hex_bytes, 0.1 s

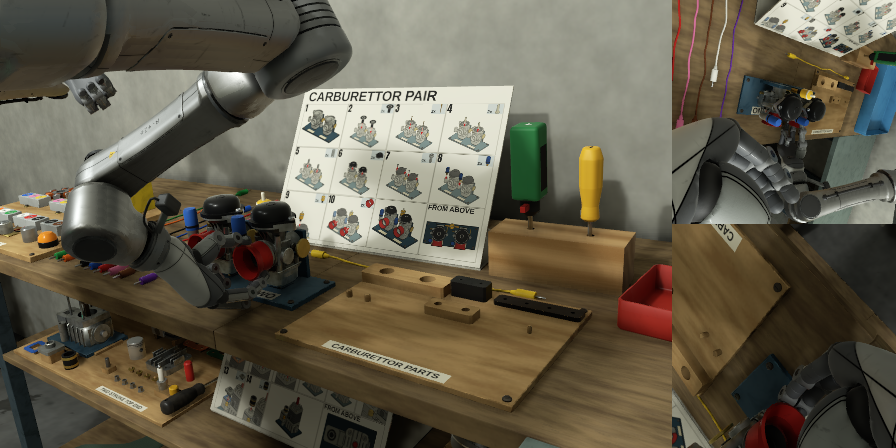R -151 317 878, 57 6 82, 25 94 -24, 37, tips 14 24 134, 25 78 135, 6 78 135, -11 47 61. L -414 46 1093, 28 -18 -94, -47 -88 3, 22, tips 15 -31 134, 25 -69 136, 6 -70 135, -11 -70 131. Base. Camera 1204, -2 30 95, 100 8 0

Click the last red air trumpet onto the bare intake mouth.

8057FB848800800800C948008008008008008008008008008008008007FC805805800800800C99800800800800800800800800800800800800800800800
